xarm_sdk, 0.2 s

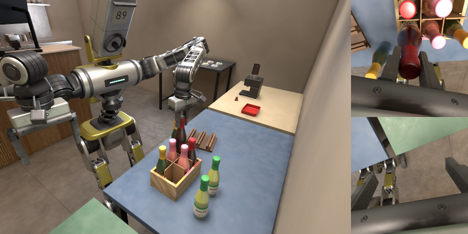R 360 -350 341, 0 0 -100, 0 -100 0, 110. L 419 93 255, 0 0 -100, -16 -99 0, 28. Base. Camera 847 -430 663, -58 65 -49, 73 68 4
right.set_servo_cartesian([359.8, -350.0, 341.0, 180.0, 0.0, 0.0])
right.set_gripper_position(850)
left.set_servo_cartesian([419.0, 92.8, 255.3, 179.9, -0.1, -9.0])
left.set_gripper_position(214)
base.move(0.0, 0.0, 0.0)

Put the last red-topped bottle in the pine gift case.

right.set_servo_cartesian([359.6, -350.0, 341.1, 180.0, 0.0, 0.0])
left.set_servo_cartesian([418.9, 92.2, 223.1, 179.9, 0.0, -8.9])
left.set_gripper_position(3)
